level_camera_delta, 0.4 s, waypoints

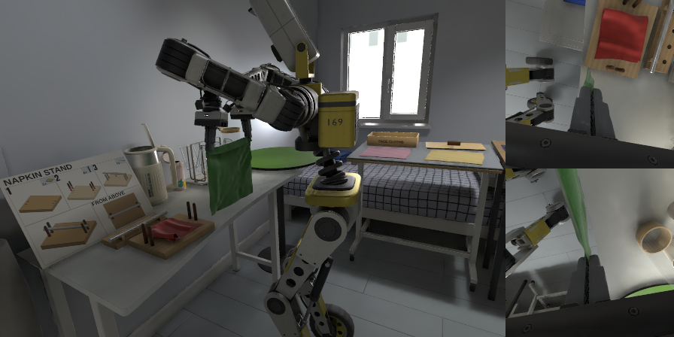R -32 201 1195, 8 99 12, -85 0 53, 2. L -161 200 990, -14 97 -22, -85 0 53, 2. Base. Camera 1240, -2 28 96, 100 7 0

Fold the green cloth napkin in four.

R460540530500500500499 L460550530500500500498 B500500500
